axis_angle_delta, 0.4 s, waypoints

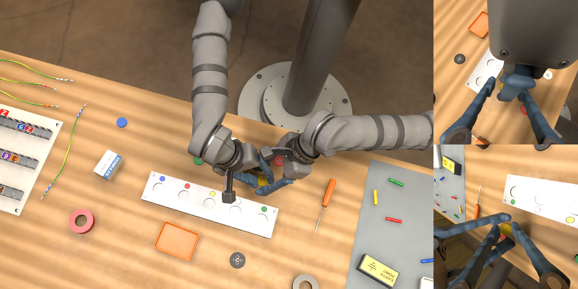R 624 115 82, -22 44 -87, 57 -66 -48, 28. L 623 117 83, 36 -31 -88, -79 -61 -11, 50. Camera 945 208 1147, -29 -21 -93, -55 83 -1

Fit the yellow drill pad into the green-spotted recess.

right position: 0.0 0.0 0.0; gripper: 2.5
left position: 0.0 0.0 0.0; rotation: -0.51 -0.85 -0.11 0.2; gripper: 2.6
